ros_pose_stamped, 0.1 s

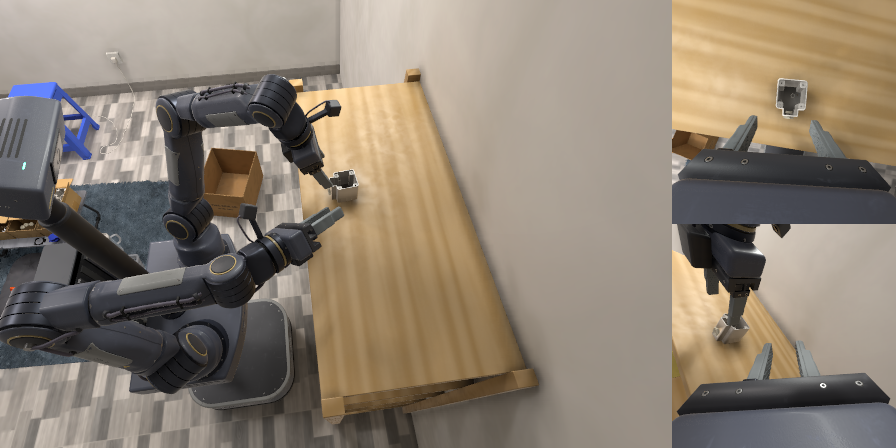R 456 -32 1446, 81 57 -16, 49 -50 71, 33. L 456 122 1393, 36 3 -93, 9 -100 0, 75. Camera 421 -388 2034, 6 49 -87, 99 -13 0
right_pose: {position: {x: 0.4563, y: -0.0319, z: 1.4464}, orientation: {x: 0.578, y: 0.496, z: 0.645, w: 0.063}}
right_gripper: {position: 0.0327}
left_pose: {position: {x: 0.4565, y: 0.1225, z: 1.3930}, orientation: {x: -0.982, y: -0.046, z: -0.185, w: 0.009}}
left_gripper: {position: 0.0752}

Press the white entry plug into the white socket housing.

right_pose: {position: {x: 0.4565, y: -0.0319, z: 1.4464}, orientation: {x: 0.578, y: 0.496, z: 0.645, w: 0.064}}
left_pose: {position: {x: 0.4338, y: 0.1266, z: 1.4014}, orientation: {x: -0.982, y: -0.046, z: -0.183, w: 0.009}}
